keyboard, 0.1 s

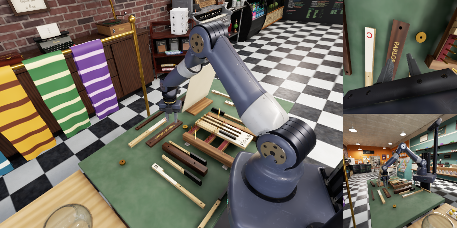R -39 636 762, 0 100 0, 98 0 -22, 34. Base. Camera 712, -4 61 79, 100 6 0

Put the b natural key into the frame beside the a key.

> a25 f5 e6
